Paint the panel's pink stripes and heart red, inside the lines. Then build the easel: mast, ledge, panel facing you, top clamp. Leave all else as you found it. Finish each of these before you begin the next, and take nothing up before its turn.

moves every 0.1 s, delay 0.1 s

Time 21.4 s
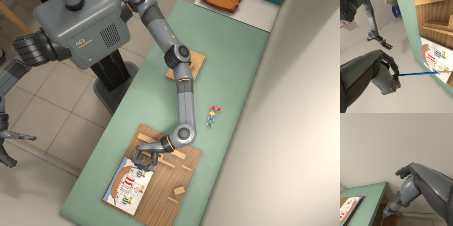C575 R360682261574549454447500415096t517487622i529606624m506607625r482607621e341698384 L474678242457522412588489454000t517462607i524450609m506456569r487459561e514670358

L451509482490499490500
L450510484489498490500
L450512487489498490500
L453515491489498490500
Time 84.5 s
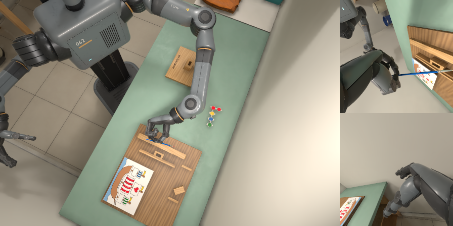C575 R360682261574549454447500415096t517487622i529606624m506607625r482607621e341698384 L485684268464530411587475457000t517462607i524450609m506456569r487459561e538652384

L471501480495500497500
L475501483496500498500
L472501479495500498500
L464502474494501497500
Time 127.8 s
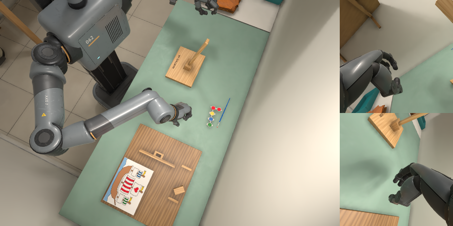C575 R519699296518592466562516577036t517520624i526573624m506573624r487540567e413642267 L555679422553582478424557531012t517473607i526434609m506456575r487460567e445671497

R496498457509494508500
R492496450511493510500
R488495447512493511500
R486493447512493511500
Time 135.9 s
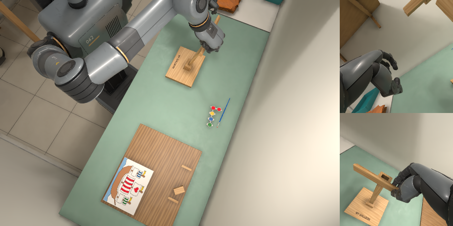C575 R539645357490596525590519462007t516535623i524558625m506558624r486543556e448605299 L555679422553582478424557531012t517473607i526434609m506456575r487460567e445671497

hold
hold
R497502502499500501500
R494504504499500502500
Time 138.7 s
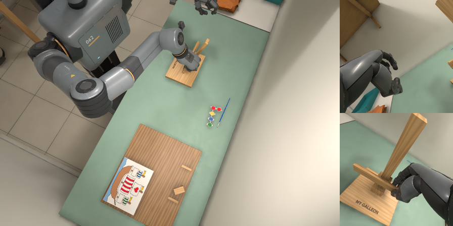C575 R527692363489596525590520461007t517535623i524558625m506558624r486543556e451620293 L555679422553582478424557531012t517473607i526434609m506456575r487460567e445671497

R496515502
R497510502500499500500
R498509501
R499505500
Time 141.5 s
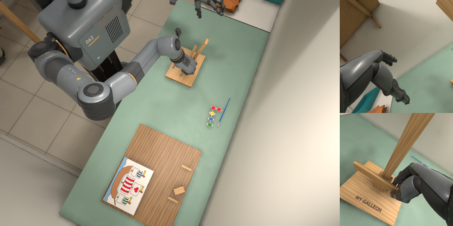C575 R525701364488596524590520462013t517532623i525561625m506560625r486543556e453624293 L555679422553582478424557531096t517513622i529394623m506393625r487460567e445671497

R500500500t500494500i501506500
Rt500497500r500499505
R500499500r500499505 Lt500499501i500501501m500501500
R501492498r500499505e498494500 L498497496496501502500i500501500m500501500
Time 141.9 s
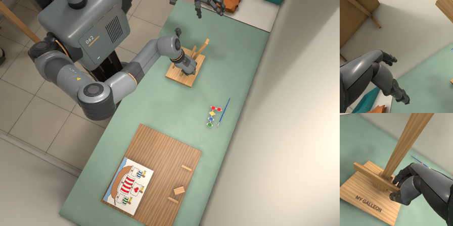C575 R525701364488596524590520462026t517525623i525568625m506567625r487541561e453624293 L555679422553582478424557531096t517513622i529394623m506393625r487460567e445671497

R502483495r500499504e495488499 L495495490492502504500
R502475491500500499500i500499500 L492493486488503505500
R500472485501500498500i500500499m500501500 L490491483485504507500t500498501i500501501m500502500
R496478470503499494500 L489489480484504508500
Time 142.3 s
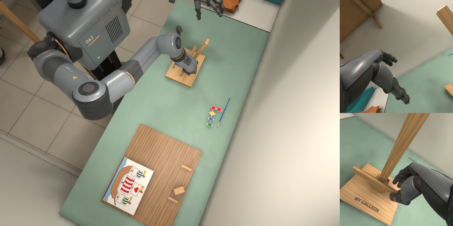C575 R526695362489596524590520462026t517525623i525568625m506567625r487540566e450620292 L553677418548581468422557527096t517512622i529395624m506394625r487460567e446672497

R490490455505497490500t500499500i500502500m500502500 L489488479484505508500t500498501i500502501
R487497446506496488500e445509460 L489487478484505508500m500501500
R486498445506497488500t500498500i500502500m500502500 L489487478485505508500t500498501i500502501m500502500
R486498448505497487500 L488486478485506508500
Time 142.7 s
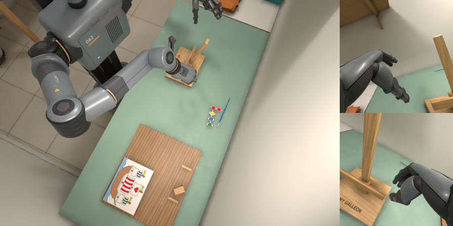C575 R523688344501595530594510466028t516525623i526569625m506569625r487540566e433621278 L548672409536576446417553519096t517510623i529397624m506396625r487460567e448674497

R486500448505497487500t500498500i500502500 L488484479484507509500t500498500i500502500m500502500
R485502447504498487500m500501500 L488483478485507509500t499497501i500502500m500502500
R484502446503499487500t500498500i500502500m500502500 L488483477486507509500t499498500m500502500
R484503448502499487500t500498500m500502500 L488482477486507509500i500501500m500502500
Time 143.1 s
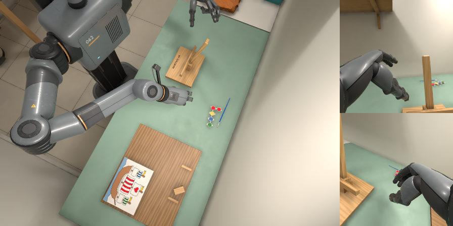C575 R518688321519591537595493470031t516523623i526571625m506570625r487540566e407628267 L542665398521565426412546516092t517507623i528400625m506398625r487460567e453677496

R483505449501499486500i500502500m500502500 L488480477486507510500t500499500i500502500m500502500
R481507451499500486500t500498500i500502500m500502500 L487480477487508510500t500497501r500500499
R480507452497501487500 L487480477487508510500t500499500r500500499
R481508457496501489500t500497500i500502500m500502500 L488480479488508509500t500497500m500501500
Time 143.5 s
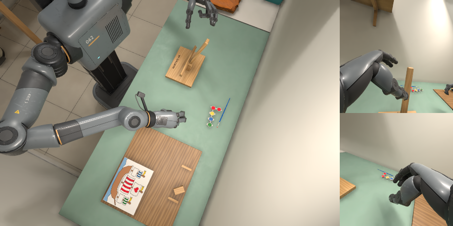C575 R511689299537585538592473471035t516521623i526573625m506573625r487540566e386636267 L536656387503550413408536517088t517505624i528402625m506400625r487460567e462679495

R483508464496501490500 L489482481490508509500t500501499r500500501
R485507470496501491500i500502500m500502500 L489481481490508509500t500499500i500501500m500502500r500500501
R486506474496501493500 L487478478490509510500t500492501i500505500m500505500r500500499
R486506476496501494500t501498500i500502500m500502500 L485477476490510510500t500498500i500503500m500503500r500499500
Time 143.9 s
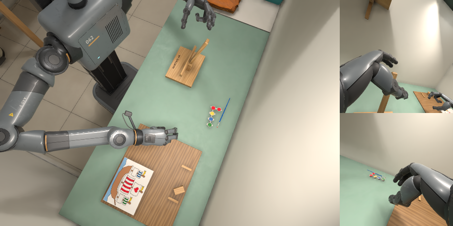C575 R504692282550581532586458472040t516519623i526575625m506575625r487540566e372646270 L530647378487534407406526523086t517504624i528402625m506401625r487460567e472680494

R483507472495502495500i500501500 L485476476490511511500t500494500m500503500r500500499e532491494
R478507466493503495500t500497500i500502500m500502500 L484476476490511512500t500503499r500500501e532489493
R472506461491503494500t500498500 L483475476491512512500t500502500e534488490
R469506457490502495500t500498500i500502500m500502500 L483475476492512511500t500501500
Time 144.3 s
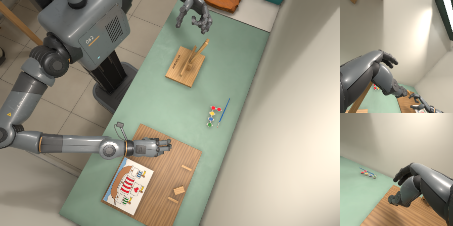C575 R497694269557579524582448474043t517517623i526577625m506577625r487540566e363655274 L523636367467516407408515535077t517498624i528405625m506405625r487460566e486676491

R469504455490502497500 L483476475493512511500t500494500i500502500m500502500r500500499
R470501455491502498500t500498500i500502500m500502500 L483476475494512512500t500498500r500500499
R471499456492501499500 L482476475495513512500t500494500i500504500m500504500
R471498456493501500500t500497500i500502500m500502500e494497504 L480476476496513512500t500501500i500501500m500501500r500500501
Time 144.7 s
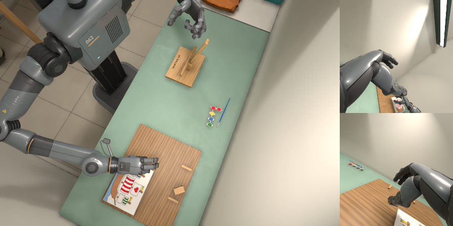C575 R484695249562577510578440480047t517515623i526578625m506579625r487540566e354659280 L515624356449499414414504551073t517497624i528407625m506407625r487460566e502670485

R471496456494501501500t500498500e497494501 L479477475497513512500t500499500m500501500
R471495455494501502500t500498500i500502500m500502500e500492499 L478478475498514512500t500494500i500503500m500503500r500500499
R472493455495501503500 L478479475499514512500t500501500i500499500m500501500r500499500
R473492456495500503500t500498500i500502500m500502500 L476480475500514512500t500496500i500503500m500503500r500500499
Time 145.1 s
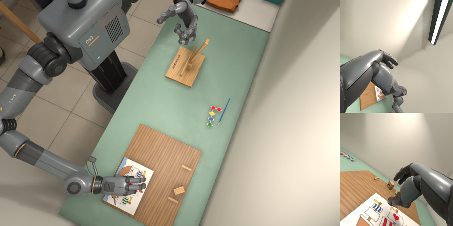C575 R471694229562579501578439485052t517513623i527580625m506581625r487540566e353657281 L506614346434484427427492568070t517495624i528409625m506409625r487460567e516662475

R473492456496500503500 L475481475501514512500t500502500m500501500r500500501
R475497460496500503500 L474481475502514511500i500503500m500502500
R481509469497500502500i500501500 L474483475503514511500t500498500i500501500m500503500r500501500
R488518480498500501500 L472485476504514511500t500501500m500501500
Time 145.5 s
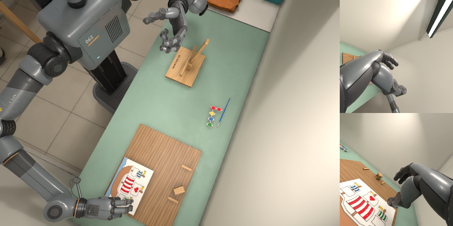C575 R460691211559581496580441489055t517511623i527582625m506583625r487540566e356653278 L495605335423472442446479581066t517494624i527411625m506411625r487460567e528656460

R495521491 L472487477505514510500t500498500i500502500m500502500r500500499
R499517498 L476491481505511508500t500490500i500506500m500505500r500499498
L486495490503506504500t500502500i500499500m500501500r500500501
R500501501 Lt500502500i500499500m500499500r500500501
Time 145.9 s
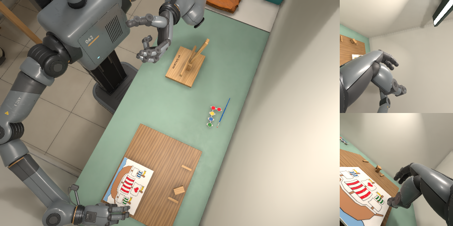C575 R456699205558581495581442490055t517511623i527583625m506583625r487540566e360659277 L483599325418464456467467588061t517491624i527414625m506414625r487460566e536653442

Li500498500
hold
hold
R500501500
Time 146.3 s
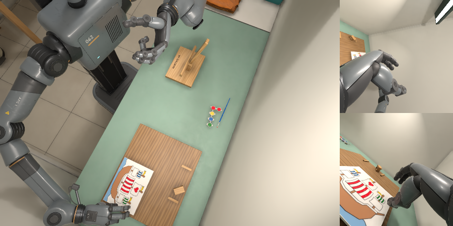C575 R457699205558581494581442490055t517511623i527583625m506583625r487540566e360659277 L482599325418464457468466589064t517493624i527413625m506414625r487460567e536652441

R499501500
hold
hold
hold
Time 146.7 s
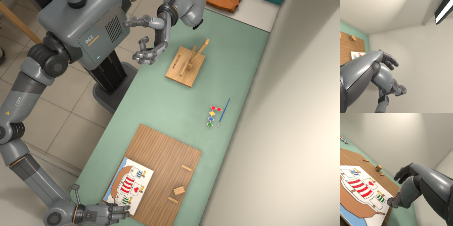C575 R456700205558581495581442490055t517511623i527583625m506583625r487540566e360659277 L482599325418464457468466589064t517493624i527413625m506413625r487460567e536652441

L493498495502503502500t500502500i500499500
L485497489504506504500t500497500i500502500m500503500r500500499
L478496484506508506500t500500499i500501500m500501500r500500501
L474497482508509507500t500497500m500502500r500500499
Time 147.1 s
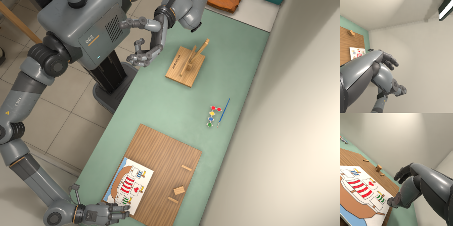C575 R456700205558581494581442490055t517511623i527583625m506583625r487540566e360659277 L478598322417462460475462589063t517493624i527413625m506415625r487460566e537651437

L469499480510510507500t501486499i499507500m500508499r500500498
R500499500 L466501479511511507500t500499500i500499500m500501500r500499500
L464504478513511507500t500494500i500503500m500503500r500500499
L463508478514510506500t499504500m500498501r500500502e497482466
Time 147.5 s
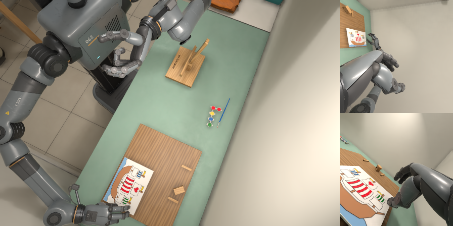C575 R456699205558581494581442490055t517511623i527583625m506583625r487540566e360659277 L464598313415458468494446584052t517486624i527416625m506419624r487459566e538646422

L463512480515509505500m500499500e494483467
L464515481516508505500t500502500m500499500r500500501e493483470
L466518482515507504500i500501500m500501500e492485472
L469520484514506503500i500500499m500501500
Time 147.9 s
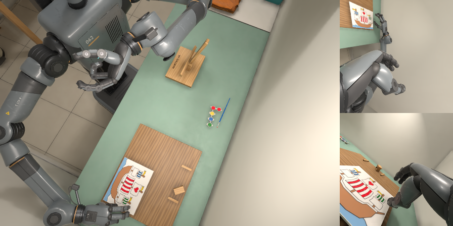C575 R456700205558581494581442490055t517511623i527583625m506583625r487540566e359660277 L448603304414458470510429570054t517488624i527418625m506418625r487460567e536639407

L476518488512504501500t500496500i500502500m500502500r500500499
L480517491511503500500t500498500i500502500r500501500
L479522489512503500500t500496499m500503499r500500499
L476529486515502501500t500499500i500502500m500502500r500500501
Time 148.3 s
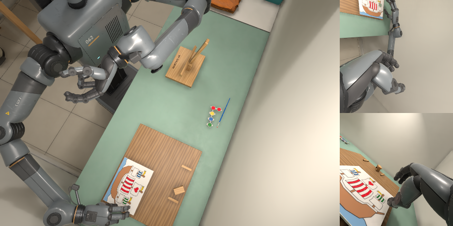C575 R456699205558581494581442490055t517511623i527583625m506583625r487540566e360659277 L437612298413462468516418554050t517486624i527419625m506420625r487460566e533635397

L476537484517501500500t500497500i500502500m500502500r500499500
L477543484518500498500t500500501i500502500r500500501
L481547485518499497500t500496500i500502500m500502500r500500499
L486550486517498496500t500499500i500502500r500501500
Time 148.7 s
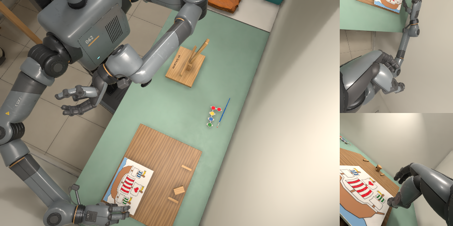C575 R456700205558581495581442490055t517511623i527583625m506583625r487540566e360659277 L427629291413471461516407532046t517484624i526422625m506422624r487460567e528631388

L493551486516496496500t500496499i500502500m500502500r500500499e488490486
L499551485516495495500t500500499i500501500m500500501r500500501
L506550485515494495500t500501500i500501500m500501500
L511550486513492494500t500501500
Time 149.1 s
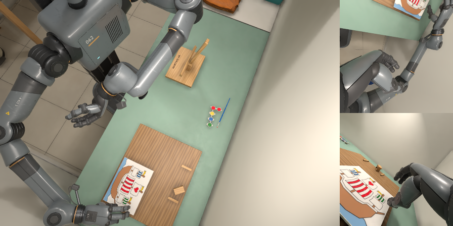C575 R456700205558581495581442490055t517511623i527583625m506583625r487540566e359660277 L425652284414487451509401509042t517481623i526423625m506423625r487460567e522628381

L517549486512491493500t500496500i500502500m500502499r500500499
L521546485511491493500t500498500i500502500m500502500r500500499
L526542484510490494500t500496500i500503500m500502500
L531539484508490494500t500492499i500505499m500505499r500500498
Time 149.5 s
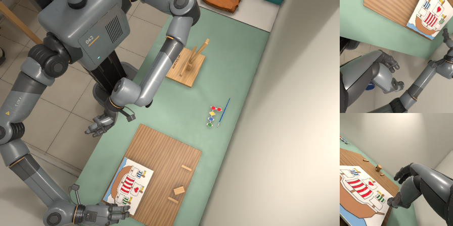C575 R456699205558581494581442490055t517511623i527583625m506583625r487540566e359659277 L433674277421505439500400492038t517480623i526425625m506425624r487460566e519627377

L536535484507489494500t499500500i500501500m500501500r500500501
L539532484506488494500t500496500i500503500m500503500r500500499
L542528484505488494500t500503501i500500501m500500501r500500501
L545524483504488494500t500501500i500501500m500501500e495494497
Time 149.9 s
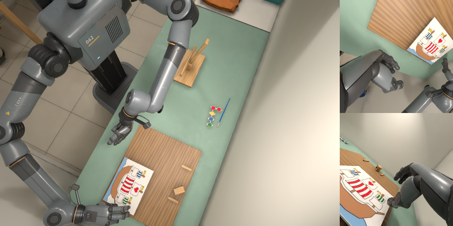C575 R456699205558581495581442490055t517511623i527583625m506583625r487540566e359659277 L449690270433518428494402481031t517476623i526428625m506428624r487460566e517628375

L546519483502488494500r500500501e496496497
L547515484501488494500i500501500
L547512484501488495500t500496500i500503500m500502500
L545510483501488496500t500499500i500502500
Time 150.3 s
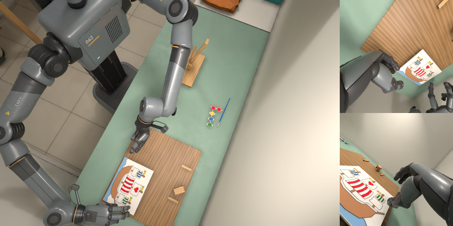C575 R456700205558581495581442490055t517511623i527583625m506583625r487540566e359659277 L471698263448525418490403477032t517477623i526429625m506429624r487460567e516627374

L531510479500491497500t500497500i500503500
L515510475500494498500t501487497i499507498m500506498r500500498
L500508477t500497500i500503500m500504500r500500501
L494505482t501492498i500505499m500505499r500500499
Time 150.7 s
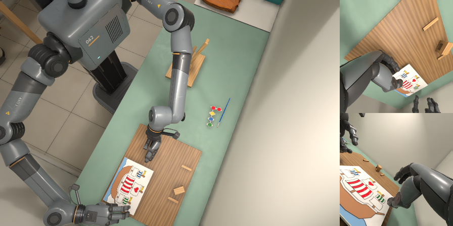C575 R456700205558581495581442490055t517511623i527583625m506583625r487540566e360659277 L482702253459527413489404475019t517470622i525435624m506433623r487460566e513632370

L495503490t499505502i500499501m500499501r500500501
Lt500497500i500502500m500502500
Lt501487496i499507498m500506498r500500498
L500499501t500502500i500499500m500500501r500500501
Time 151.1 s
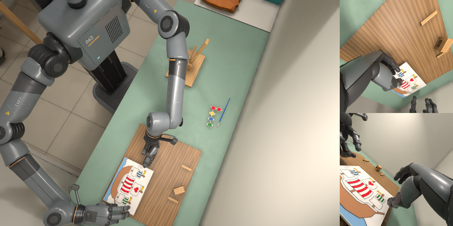C575 R456700205558581495581442490055t517511623i527583625m506583625r487540566e359659277 L481704249459527413489404475017t517469623i525436624m506435624r487460566e509635366

Lm500498501r500500501
Lt499510503
L500500500500499500500
R500499501
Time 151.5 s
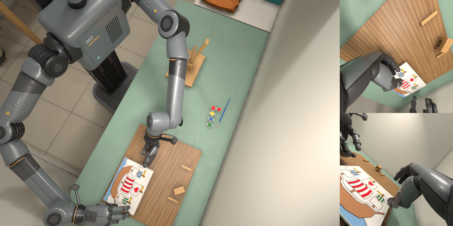C575 R456700205558581495581442490055t517511623i527583625m506583625r487540566e360659277 L481704249460527413489404475020t517471623i525435624m506435624r487460567e509635366

hold
hold
hold
R503508499499500500500
R505516497498501500500
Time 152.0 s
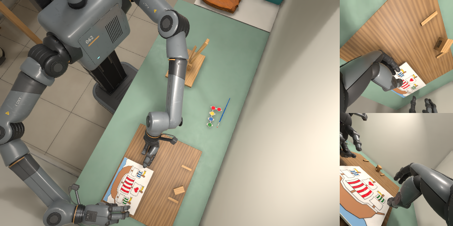C575 R456699205558581495581442490055t517511623i527583625m506583625r487540566e359659277 L481704249460527412489404475021t517472624i525435624m506435624r487460567e509635366

R504516497498501500500
R502511499
R500508500
R500508501
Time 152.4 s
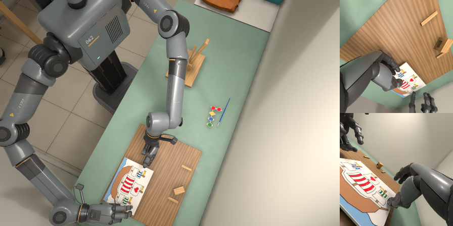C575 R458705204558581492580441491055t517512623i527583625m506583625r487540566e361664277 L481704249460527412489404475021t517472624i525435624m506435624r487460567e509635366

R500507500t500498500
Rt501497500
hold
Rt500495501
Rt500494501 L500500499
L497503493
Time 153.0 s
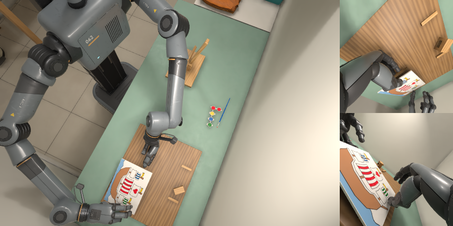C575 R457706204558581492581442491053t517513623i527583625m506583625r487540566e362664277 L481703249460527412489404475021t517472624i525435624m506435624r487460567e509635366

Rt501493500 L494506486499501500500
Rt501493500 L493507484
L494505485
Rt500493500 L495504488
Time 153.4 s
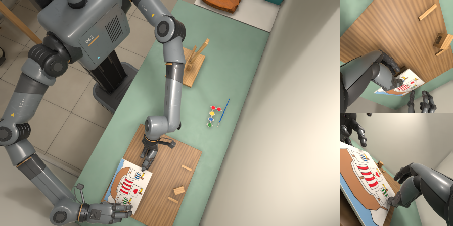C575 R458706204558581492581442491054t517513624i527583625m506583625r487540566e362664277 L479705245459527413489404476021t517472624i525435624m506435624r487460567e505639363

Rt500492500 L496503490
L498502494
Rt500491500
hold
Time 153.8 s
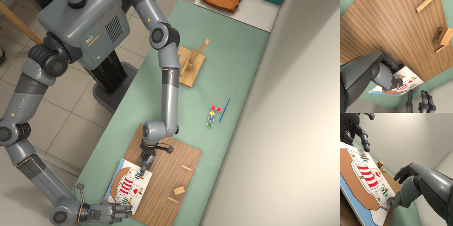C575 R458706204558581492581442491054t517513624i527583625m506583625r487540566e362664277 L477706241459527413489404476021t517472624i525435624m506435624r487460567e501643360

L500501500t500496500i500502500m500503500
Rt500491500 Lt500494500i500504500m500505500
Lt500494500
Rt500490499 Lt500495500i500504500m500505500
